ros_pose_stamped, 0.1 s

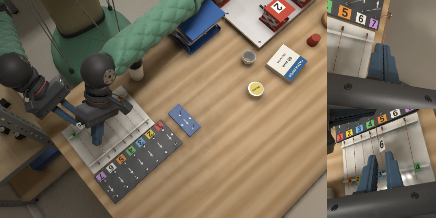R 668 -196 921, 66 30 -69, 18 -95 -24, 13. L 759 -173 927, 52 -47 -71, 15 -77 62, 0. Camera 994 -89 1734, -26 14 -96, 51 86 -1
right_pose: {position: {x: 0.6685, y: -0.1964, z: 0.9209}, orientation: {x: -0.919, y: -0.042, z: -0.364, w: 0.149}}
right_gripper: {position: 0.0134}
left_pose: {position: {x: 0.7593, y: -0.1730, z: 0.9273}, orientation: {x: 0.911, y: 0.160, z: 0.234, w: 0.298}}
left_gripper: {position: 0.0000}

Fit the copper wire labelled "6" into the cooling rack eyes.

right_pose: {position: {x: 0.6686, y: -0.1964, z: 0.9205}, orientation: {x: -0.919, y: -0.042, z: -0.364, w: 0.149}}
right_gripper: {position: 0.0104}
left_pose: {position: {x: 0.7591, y: -0.1730, z: 0.9274}, orientation: {x: 0.911, y: 0.160, z: 0.234, w: 0.298}}
left_gripper: {position: 0.0003}
